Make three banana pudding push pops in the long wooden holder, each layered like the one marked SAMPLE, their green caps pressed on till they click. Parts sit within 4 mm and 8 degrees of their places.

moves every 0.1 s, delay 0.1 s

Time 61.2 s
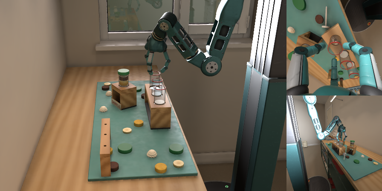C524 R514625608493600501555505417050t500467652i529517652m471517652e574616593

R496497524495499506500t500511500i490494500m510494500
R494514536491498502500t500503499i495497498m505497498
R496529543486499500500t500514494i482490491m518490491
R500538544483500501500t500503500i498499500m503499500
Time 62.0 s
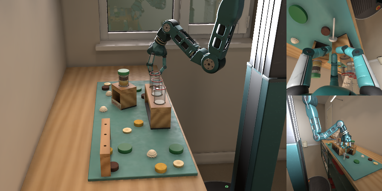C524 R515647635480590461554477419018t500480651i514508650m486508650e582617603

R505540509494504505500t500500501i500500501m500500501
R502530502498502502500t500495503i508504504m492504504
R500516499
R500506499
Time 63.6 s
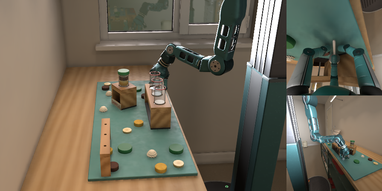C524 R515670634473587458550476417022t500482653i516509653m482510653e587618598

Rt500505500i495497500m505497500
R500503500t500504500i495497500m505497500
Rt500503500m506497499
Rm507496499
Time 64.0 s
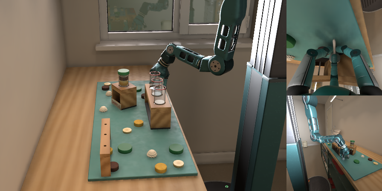C524 R515669634472586458550476417013t500488653i511506653m483510654e587618598

Rt500503499i496498498m506496497
Rt500506497i493496495m509495495
Rt500499500i500500499m506497499
Rt500498501i501501501m505497500
Rt500500501i499499500m499500501
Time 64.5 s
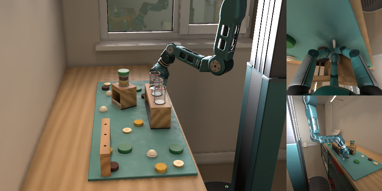C524 R515669634472586458550476417005t500490651i509505651m489506651e587618598

Rt500505498i494497497m503498497
R501504500t500499500i501500501m501500501
R506502502
R513501505
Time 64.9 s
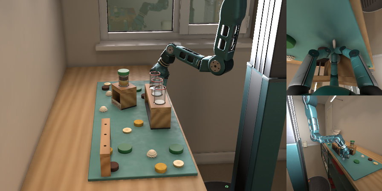C524 R516669635472587458550476417005t500490652i509505652m489506651e588618598

R518502510500500499500m502499501
R520502514
R516501518t500500501
R509500522
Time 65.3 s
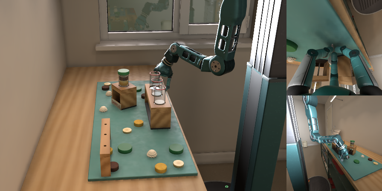C524 R522670639473587458550475417007t500488652i510506653m490506653e589618598

R502500525m500500499
R498500525
R497500521
R497501515t500498499i502501500m498501500
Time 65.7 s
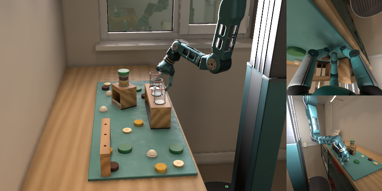C524 R523670649473587458550475417006t500488653i510506653m490506652e585617605

R498501507t500493499i507504499m493504500
R500500502t500489500i510506500m490506501
Rt500491500m491505500
Rt500494500
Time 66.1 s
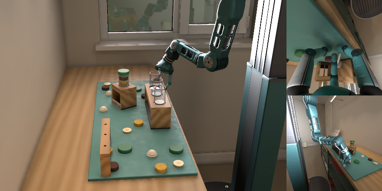C524 R523670652473587458550475417022t500481652i517510652m483510653e584617607

Rt500495501
hold
hold
R499492498498501501500
R499484495496501502500t500496501
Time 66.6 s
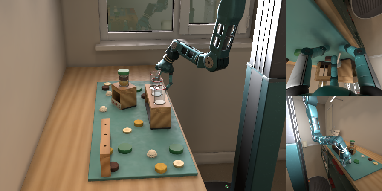C524 R523670652473587458550475417029t500477652i520511652m480512652e584617606

R498481487491502506500t500499500
R498483480486503509500t500503500i499499500m501499500
R498484478484503510500t500505498i495497498m504498498
R499486481485502510500t500502500i499499500m501499500
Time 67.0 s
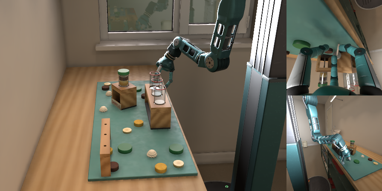C524 R522662646463577448549468419029t500476653i520511653m480511652e586617605

R499493486488502507500t500502499i497498499m502499499
R499500492493501505500t500505498i494497497m505497498
R499502496496500502500t500500501i501501500m499500501
Rt500498501i503502501
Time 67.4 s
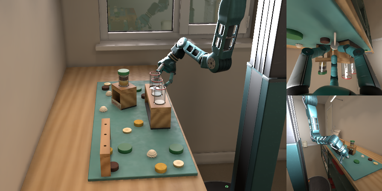C524 R521659640455565438551462423020t500481651i515508650m484509650e587618604

R500500500500500500500
Rt500499500
R500501499
R496504493
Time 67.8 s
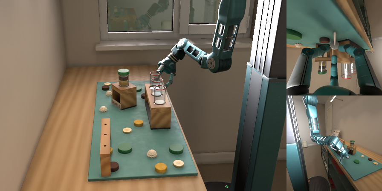C524 R521659640455564438551461423027t500478652i519511652m481511652e587618604

R491509486500501500500
R490515483
R491519485
R495520492501500501500
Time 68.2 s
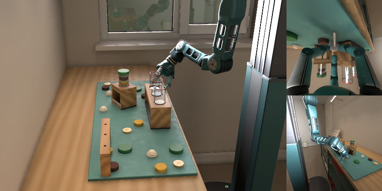C524 R518664635455564438551461423027t500478652i519511652m481511652e588618601

R498518498
R500511500
hold
hold
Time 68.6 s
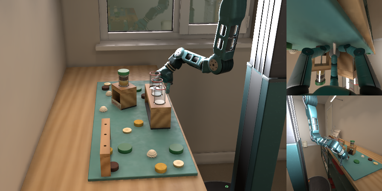C524 R517670634454564439551462423026t500479652i519511652m481511652e588618601

Rt500502500i499499500m502499500
Rt500507500i494496500m507496500
Rt500501500i499499500m502499499
Rt500504498i494496497m506496497
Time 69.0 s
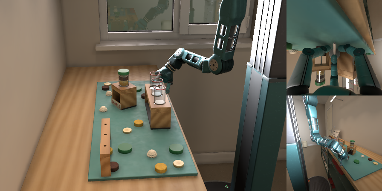C524 R517670633454565439551463423019t500483652i516509652m484509653e588618600

Rt500507497i490494495m510494495
Rt500501501i500500501m500500501
Rt500501502i501500503m500500503
Rt500496502i505503503m497502503
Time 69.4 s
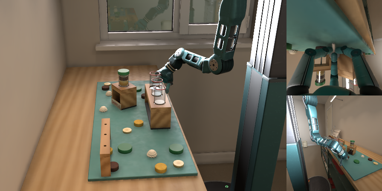C524 R517670633454564439551462423010t500485651i511506651m489506650e588618600

Rt500502499i497498499m503498499
Rt500507497i491495495m509495495
Rt500502500i499499500m499500500
Rt500501500i499499500m501499500
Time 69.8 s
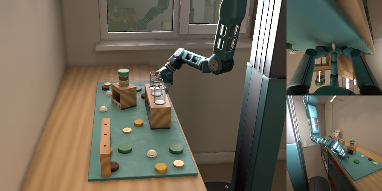C524 R517670634454564439551462423004t500488651i509505650m493504650e588618600

Rt500503498i496498498m504498498
Rt500505497i494496496m507496496
Rt500505498i493496497m506496497
hold
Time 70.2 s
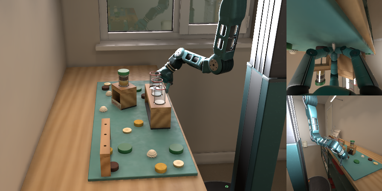C524 R517670634454564439551462423001t500489650i509505650m495503649e588618600

hold
Rt500504498
Rm504497498
Rt500503498i495497497m503498498
Rt500501499i498499499m501499499
Rt500499500i501500500m499500500
Rt500498500i501501500m499501500
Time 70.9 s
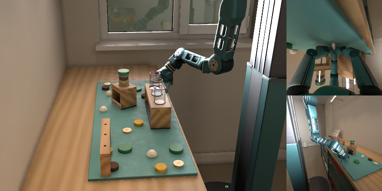C524 R517670634454564439551463423002t500489650i509505651m495503649e588618600

Rt500498500i502501500m498501500
Rt500497500i502501500m498501500
Rt500496500i503502500m497502500
hold
Rt500498501i503502501m495503501
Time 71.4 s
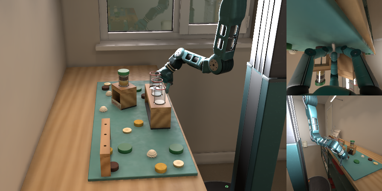C524 R517670633454565439551462423009t500484651i512507651m492505649e588618600

Ri503502501m494503502
Rt500499501m494503502
Rt500499501i502501501m496502502
R500501500t500499501
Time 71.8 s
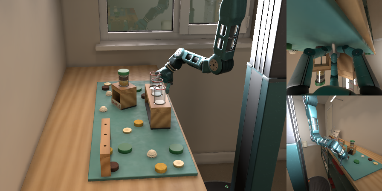C524 R517670633454564439551462423017t500483652i515509652m486508651e588618600

R500502500
R500502500m499501500
R500502500
Rt500498501
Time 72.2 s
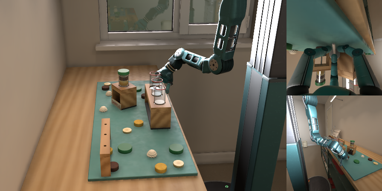C524 R517670634454564439551463423019t500483652i516509652m484509652e588618601

Ri501501500
hold
Rt500501500i498499500m502499500
Rt500504500i497498500m503498500
hold
Ri497498500m504498500
Rt500502499i496498498m504498498
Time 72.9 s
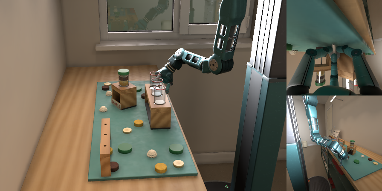C524 R517671634454564439551462423012t500487652i513507652m487508652e588618601

Rt500505498i492495496m508496496
Ri493496497
Rt500503499i496498499m504498499
Ri496498498m503498499
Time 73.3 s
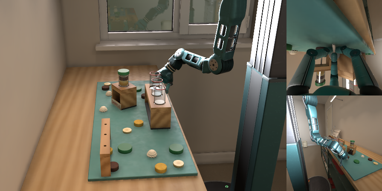C524 R517670634454564439551462423007t500488652i510506651m490506651e588618601

Rt500504498i495497497m503498499
Rt500505498i494496497m504498498
R500501500
R504500502
R508499504
R512499507500501500500
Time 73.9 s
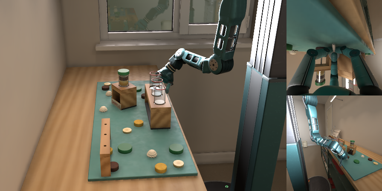C524 R518670634454564439551462423005t500488652i509505651m492505650e588618600

R514499510t500503498i498498498m499500501
R513499513500502500500i498498498m498501501
R510500515500503499500i498498498m500500501
R505500517500503499500t500501499i499498499m499501500
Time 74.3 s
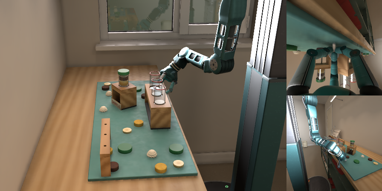C524 R524670639452564440548462421005t500489651i509505651m491505650e589618601

R501500519500503500500t500501500i499498500
R498500519500504500500
R497501518500504500500
R497501516500503500500m501500500
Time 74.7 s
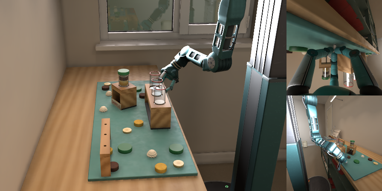C524 R523670647449564442544462419004t500489651i508505651m491505650e587617606

R497501513500502500500
R498500507
R499500502501501500500
Rt500501500
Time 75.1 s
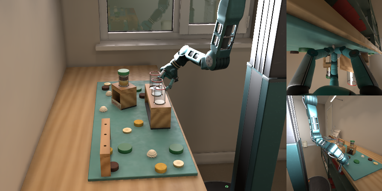C524 R523670651448564443543462418003t500489651i508505651m492505650e586617609

hold
hold
hold
hold
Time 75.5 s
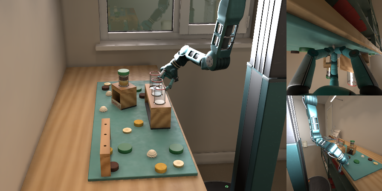C524 R523670651448564444542463418003t500490651i508505651m492505650e586617608

R499502499
hold
Rm500500501
R500501500
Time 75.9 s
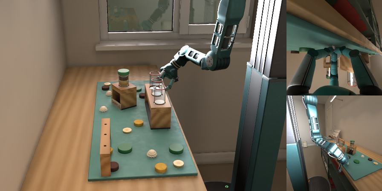C524 R523670650448564444542463418003t500490651i508505651m491505650e586617608

hold
hold
Rm500500499
Rt500499500i501501500m499501499
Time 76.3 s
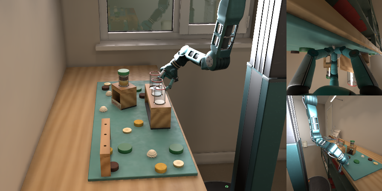C524 R523670651448564444542463418003t500490651i508505651m491505651e586617609

Rt500498500i502501500m498501500
Rt500497500i503502500m497502500
Rt500497500i503502500m497502500
Rt500489501i510506501m491505501
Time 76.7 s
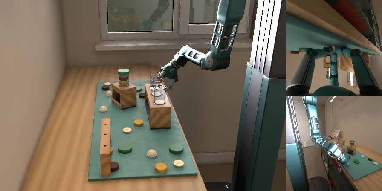C524 R523670651448564444542462418009t500487651i510506650m489506650e586617609

Rt500489501i511506502
Ri508504502m493504502
R500500500t500492502
Rt500493502i504502502
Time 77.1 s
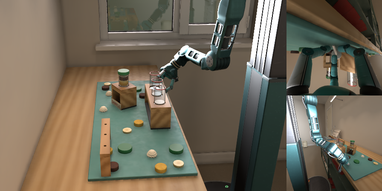C524 R523670650448564444543463418025t500480651i518510651m481511652e586617609

R500500500t500493502i504503501
R500499500i505503501
R500497500t500494502
R499493501t500495502i503502501
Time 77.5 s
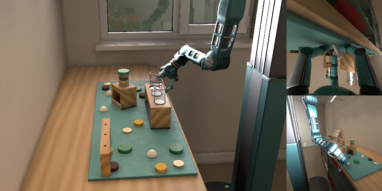C524 R523669650448564444543462418032t500475652i522513652m480511652e586617608

R499487501t500501500i496498499m504498499
R500486500t500510497i489493496m510494496
Rt500515494i483490492m515491492
Rt500500501i502501501m496502501
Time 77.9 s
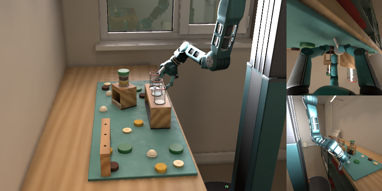C524 R523665650448564444542463418013t500482650i513507649m489506649e586617608

R500500500
Rt500493503
hold
hold
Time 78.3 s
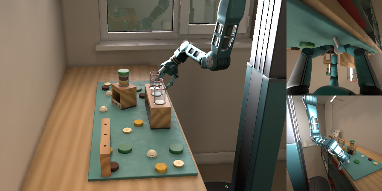C524 R523665650448564444542462418029t500477653i520511652m481511652e586617608

R500499501
hold
hold
hold
R500492500t500494500i505503500m495503500
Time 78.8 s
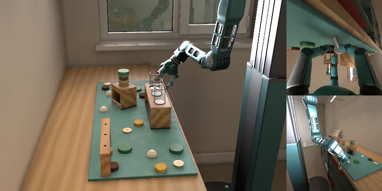C524 R523665651448564444542462418029t500477652i520512652m480511652e586617608

R499484499500500499500t500489500i510506500m490506500
R496483494503498497500t500485500i513507500m487508500
R493488487506495494500t500490500
R489493479511493490500
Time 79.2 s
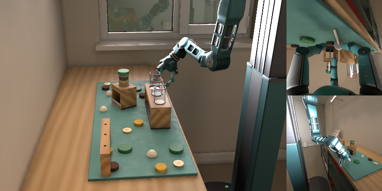C524 R521659648453569445543464417057t500463653i532518653m469518652e586617607

R486496473516492488500
R487495471519492489500
R488493474519492491500
R491492479517494494500
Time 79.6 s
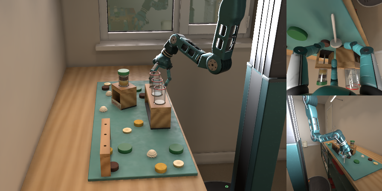C524 R516657638471587461548478415061t500462653i534519653m466519652e587618600

R493493484514496497500
R496498490509497498500
R497502494506498499500
R498503497
